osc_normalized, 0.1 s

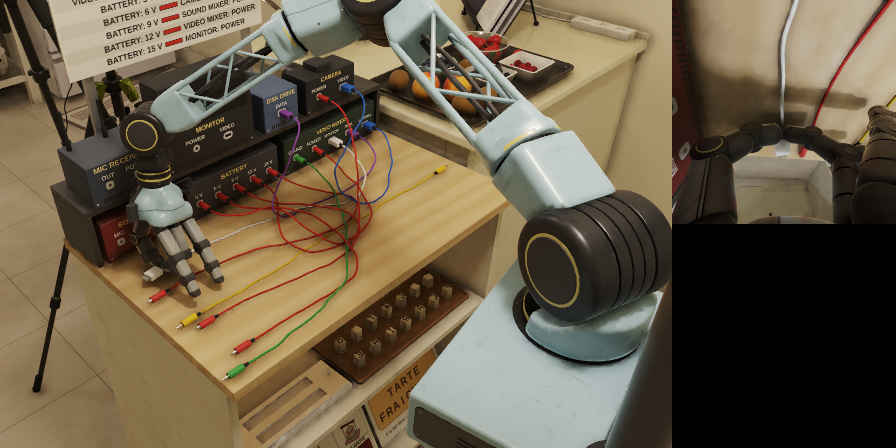R 792 87 19, -10 17 -98, -100 -2 10, 0, tips 0 -14 157, 30 113 167, 0 8 160, -30 113 167. Camera -55 687 832, 48 -66 -59, -81 -59 0

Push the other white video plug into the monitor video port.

[-0.020, -0.025, 0.069, 0.000, 0.000, 0.000, 1.00, 0.000, 0.000, 0.000, 0.000, 0.000, 0.000, 0.000, 0.000, 0.000, 0.000, 0.000, 0.000]
